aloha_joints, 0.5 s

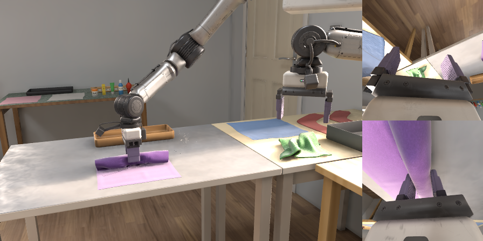R joints 1 43 -10 61 52 -62 32, 347 -573 33, 3 4 -100, -74 -68 -5, 36. L joints 43 10 -78 99 45 -97 80, 377 -46 226, 0 0 -100, 0 -100 0, 94. Torso joints 549. Base. Camera 1174 11 409, -87 -42 -25, -43 90 -2
[0.754, 0.182, -1.357, 1.729, 0.779, -1.701, 1.403, 1.00, 0.015, 0.748, -0.173, 1.059, 0.900, -1.084, 0.553, 0.38, 0.549, 0.000, 0.000, 0.000]

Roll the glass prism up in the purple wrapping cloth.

[0.753, 0.182, -1.356, 1.730, 0.779, -1.702, 1.403, 1.00, 0.291, 0.643, -0.475, 0.867, 0.448, -1.409, 0.838, 0.32, 0.549, 0.000, 0.000, 0.000]
